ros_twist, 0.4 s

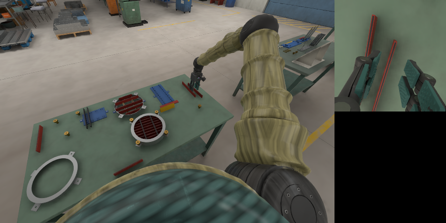R 821 -609 84, 0 0 -100, -3 100 1, 42. Base. Camera 121 -33 775, 60 -27 -76, -41 -91 0

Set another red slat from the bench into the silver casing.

twist: {linear: {x: 0.056, y: 0.001, z: -0.019}, angular: {x: 0.00, y: 0.00, z: 0.00}}
gripper: {position: 0.022}
cmd_vel: {linear: {x: 0.000, y: 0.000}, angular: {z: 0.000}}
